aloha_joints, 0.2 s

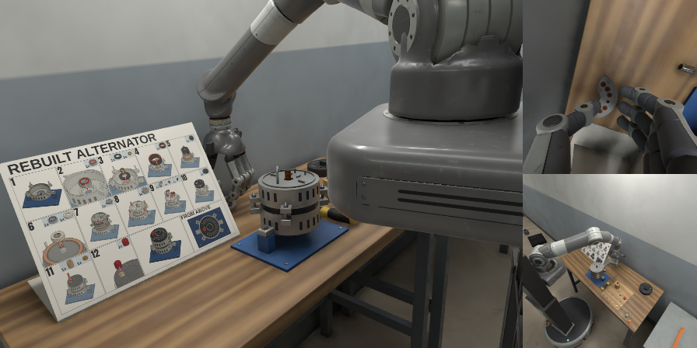R joints 53 68 39 79 147 -59 14, 619 -314 50, 0 0 -100, -100 -3 0, 29, tips 0 -27 176, 30 25 178, 0 25 178, -30 25 178. Torso joints 863. Base. Camera 21 530 433, 47 -82 -31, -88 -48 -7
[0.932, 1.187, 0.679, 1.379, 2.562, -1.032, 0.242, 0.19, 0.000, -0.027, 0.176, 0.030, 0.025, 0.178, 0.000, 0.025, 0.178, -0.030, 0.025, 0.178, 0.863, 0.000, 0.000, 0.000]

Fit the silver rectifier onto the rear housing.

[0.926, 1.206, 0.672, 1.367, 2.552, -1.021, 0.241, 0.19, 0.000, -0.028, 0.175, 0.030, 0.025, 0.178, 0.000, 0.025, 0.178, -0.030, 0.025, 0.178, 0.863, 0.000, 0.000, 0.000]
